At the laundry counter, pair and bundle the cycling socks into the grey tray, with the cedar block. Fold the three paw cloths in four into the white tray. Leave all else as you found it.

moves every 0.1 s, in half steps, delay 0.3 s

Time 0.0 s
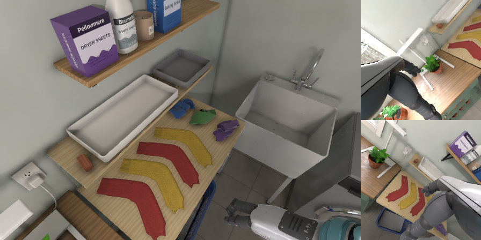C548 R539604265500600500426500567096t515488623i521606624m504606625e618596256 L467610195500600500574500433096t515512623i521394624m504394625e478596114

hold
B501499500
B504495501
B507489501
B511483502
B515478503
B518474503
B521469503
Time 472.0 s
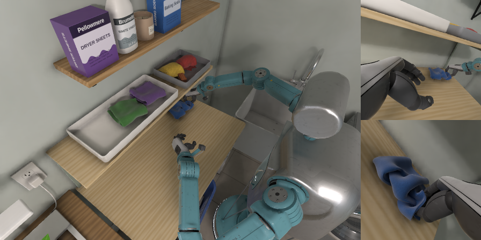C548 R520731487496600501405496532000t516542622i520558625m505557624e611660464 L514686379547553570583499445041t515481624i521425626m504425625e520673260

R516480490504508508500
R522476487504510508500t501514495
R526472482504510508500m500497499
R528472476504510508500
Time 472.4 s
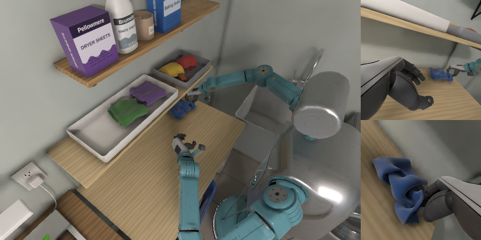C548 R523729486492600503407492536000t516542622i521557625m505556624e615656466 L514686380547553570583499445041t515481624i521425626m504425625e520673260

R529470472504512508500i499487495
R529468469500514506500t502514494m500496498
R527466468498516506500
R527464465498516506500m500496499
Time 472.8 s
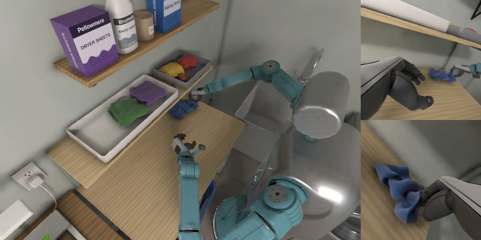C548 R528723482486599507411484542000t516543623i521558625m505556624e623652469 L514686380547553570583499445041t515481624i521425626m504425625e520673260

R524462463496516505500
R522460461492518504500
R521458460490520502500
R521456457490520502500
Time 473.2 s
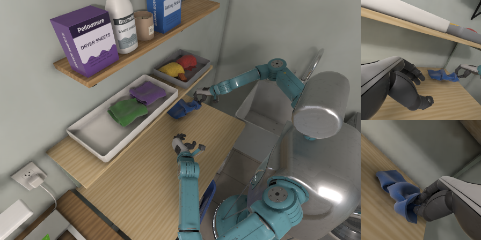C548 R534715475482598509417480553000t515543623i521557625m504555624e631650472 L514686380547553570583499445041t515481624i521425626m504425625e520673260

R521456457487518502500e503474497
R519454459487518502500
R517454459489520501500
R514454459489520501500
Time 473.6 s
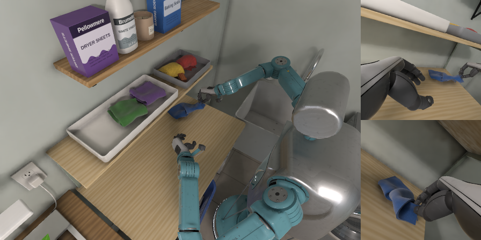C548 R538706466480598504426483565000t515543622i522557625m504555624e633647472 L514686380547553570583499445041t515481624i521425626m504425625e520673260

R512454458487520502500
R509452458486520501500
R505452460486520501500
R502450460486520501500
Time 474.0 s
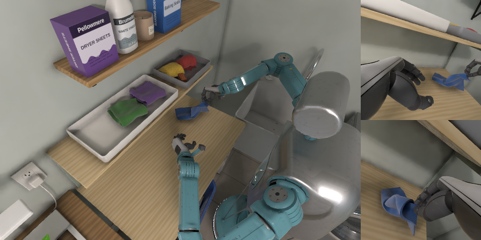C548 R542695457479598498437488577000t515543622i522557625m504555624e633641471 L514686380547553570583499445041t515481624i521425626m504425625e520673260

R502450460486520501500
R500448460486520501500
R500450460483520501500
R500450460483520501500
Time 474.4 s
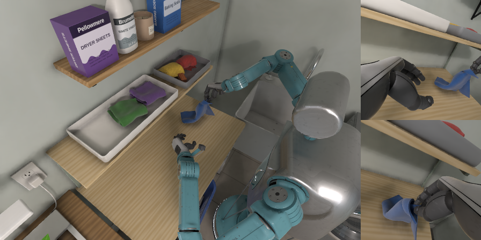C548 R543685448476597492450495587000t515543622i522557625m504555624e630636469 L514686380547553570583499445041t515481624i521425626m504425625e520673260

R501450462486522501500e477464478
R498448462486522501500e478462476
R497448461484520500500
R497450463484520500500
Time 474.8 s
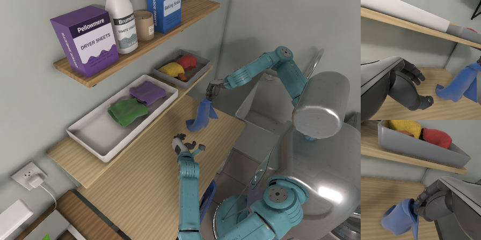C548 R543674439473595484464505593000t514543622i522557625m504555624e625630466 L514686380547553570583499445041t515481624i521425626m504425625e520673260

R494448466483522501500
R492446467482522500500
R490448465483522499500
R489452470484520500500
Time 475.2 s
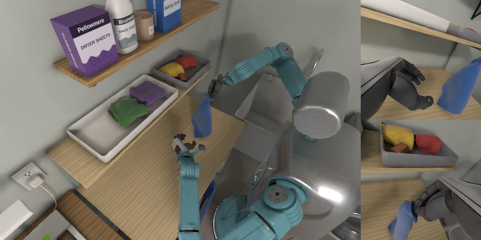C548 R542662430470593478479516597000t514543622i522557625m504555624e620623461 L514686380547553570583499445041t515481624i521425626m504425625e520673260

R491456474486518501500
R494462479489516501500
R494470482490512499500
R495480488493508499500e496482483
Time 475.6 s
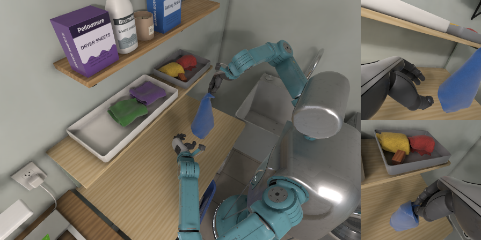C548 R540651423466590472495528596000t514544622i522557625m504555624e615618455 L514686379547553570583499445041t515481624i521425626m504425625e520673260

R495488493497506500500e503482487
hold
R501498498
hold
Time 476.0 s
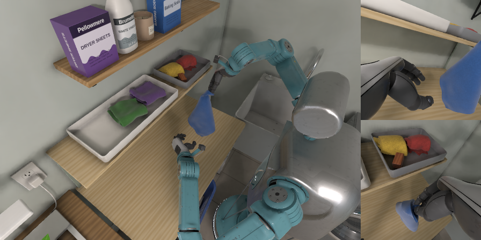C548 R539645420463588469503534594000t514544622i522557625m504555624e613614451 L514687380547553570583499445041t515481624i521425626m504425625e520673260

hold
hold
hold
hold
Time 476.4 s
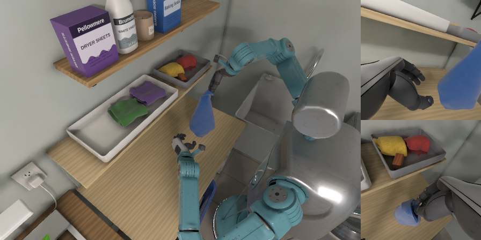C548 R539645419463588470504534594000t514544622i522557625m504555624e613612450 L514686380547553570583499445041t515481624i521425626m504425625e520673260

hold
hold
hold
hold
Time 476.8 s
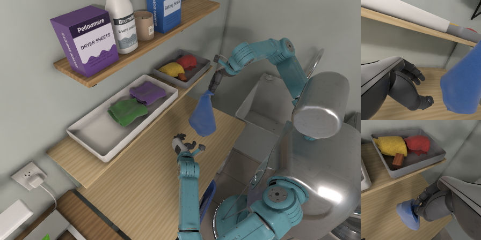C548 R539645419463588470503534594000t514544622i522557625m504555624e613612450 L514686380547553570583499445041t515481624i521425626m504425625e520673260

hold
hold
hold
hold
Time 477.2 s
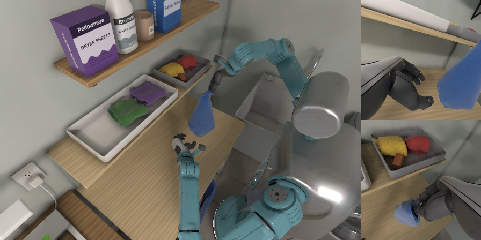C548 R539645420463588470503534594000t514544622i522557625m504555624e613612450 L514686380547553570583499445041t515481624i521425626m504425625e520673260

hold
hold
hold
hold
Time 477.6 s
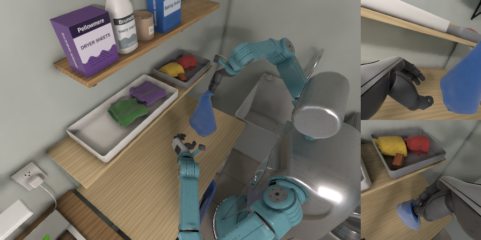C548 R539645420463588470503534594000t514544622i522557625m504555624e613612450 L514686380547553570583499445041t515481624i521425626m504425625e520673260

hold
hold
hold
hold
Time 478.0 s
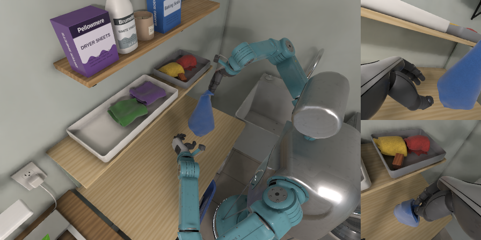C548 R539645420463588470503534594000t514544622i522557625m504555624e613612450 L514686380547553570583499445041t515481624i521425626m504425625e520673260

hold
hold
hold
hold
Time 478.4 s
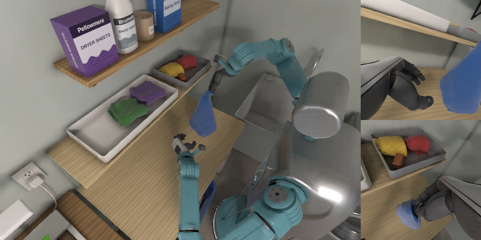C548 R539645420463588470503534594000t514544622i522557625m504555624e613612450 L514686380547553570583499445041t515481624i521425626m504425625e520673260

hold
hold
hold
hold
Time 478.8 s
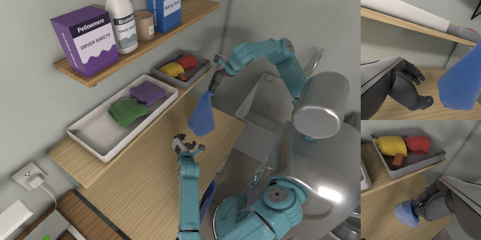C548 R539645420463588470503534594000t514544622i522557625m504555624e613612450 L514686380547553570583499445041t515481624i521425626m504425625e520673260

hold
hold
hold
hold
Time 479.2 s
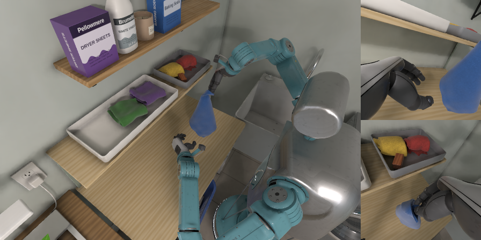C548 R539645420463588470503534594000t514544622i522557625m504555624e613612450 L514686380547553570583499445041t515481624i521425626m504425625e520673260

hold
hold
hold
hold
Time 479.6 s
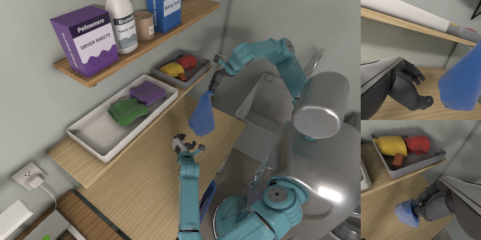C548 R539645420463588470503534594000t514544622i522557625m504555624e613612450 L514686380547553570583499445041t515481624i521425626m504425625e520673260

hold
hold
hold
hold
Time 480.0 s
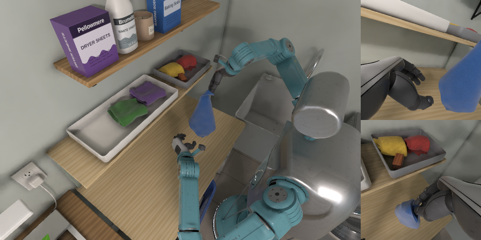C548 R539645420463588470503534594000t514544622i522557625m504555624e613612450 L514686380547553570583499445041t515481624i521425626m504425625e520673260

hold
hold
hold
hold
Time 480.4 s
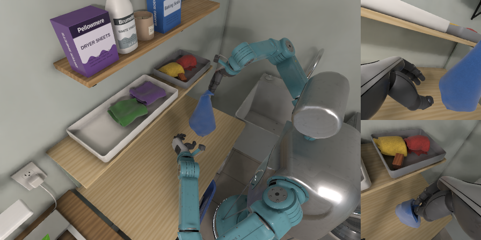C548 R539645420463588470503534594000t514544622i522557625m504555624e613612450 L514686380547553570583499445041t515481624i521425626m504425625e520673260

hold
hold
hold
hold
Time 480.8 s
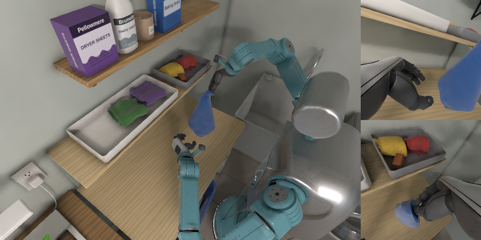C548 R539645420463588470503534594000t514544622i522557625m504555624e613612450 L514686380547553570583499445041t515481624i521425626m504425625e520673260

hold
hold
hold
hold
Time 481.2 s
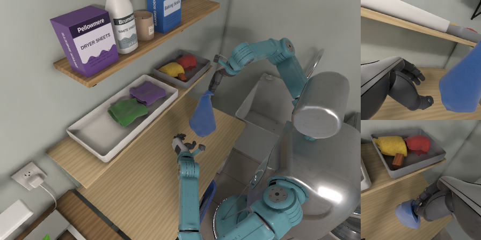C548 R539645420463588470503534594000t514544622i522557625m504555624e613612450 L514686380547553570583499445041t515481624i521425626m504425625e520673260

hold
hold
hold
hold
